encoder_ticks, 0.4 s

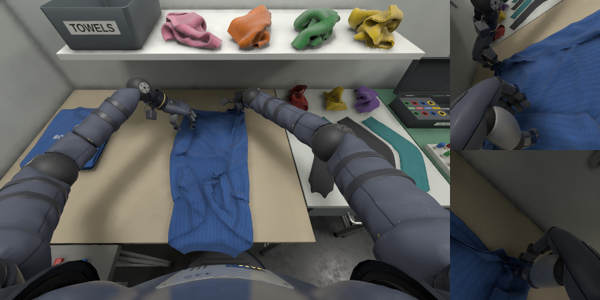R joints 67 9 -79 44 36 -38 45, 771 -64 31, 20 3 -98, 97 15 20, 0, tips 16 39 125, 22 53 126, 9 52 128, -13 47 121, -28 49 109. L joints 55 34 -51 74 83 -70 -46, 609 161 76, 0 0 -100, -32 95 0, 36, tips 15 -21 124, 21 -72 126, 4 -72 126, -12 -73 122, -27 -75 109. Torso joints 696. Base. Head 0 54. Camera 123 0 597, 58 0 -81, 0 -100 0
2809,2150,1148,2546,2461,1620,2557,0,16,39,125,22,53,126,9,52,128,-13,47,121,-28,49,109,2675,2433,1463,2889,2998,1249,1522,36,15,-21,124,21,-72,126,4,-72,126,-12,-73,122,-27,-75,109,696,0,0,2048,2047,2667

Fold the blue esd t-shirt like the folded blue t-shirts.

2809,2150,1148,2546,2461,1620,2557,0,20,77,106,19,32,116,5,37,120,-13,47,122,-28,49,109,2657,2450,1465,2932,3011,1237,1504,36,15,-21,124,21,-72,126,5,-73,126,-12,-73,122,-28,-75,109,696,0,0,2048,2047,2667
